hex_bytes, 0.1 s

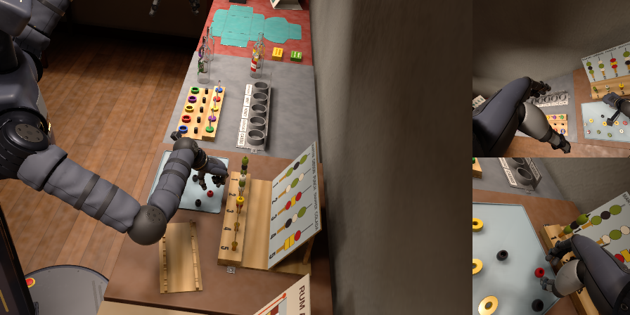R 10 1061 1133, 0 100 0, 85 0 53, 31, tips 15 24 124, 23 69 125, 6 70 125, -10 40 66, -21 39 59. L -121 524 1229, 0 100 0, -94 0 -33, 96, tips 15 12 123, 21 -106 124, 4 -106 125, -13 -107 122, -28 -104 102. Base. Camera 1977, 6 64 77, 100 -9 0

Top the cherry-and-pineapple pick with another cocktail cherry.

7FD7FE858800800800B8B7FF82B7FF8007D58008007CD7FF800800800800800800800800800800800800000800800800800800800800800800800800800800800800800800800
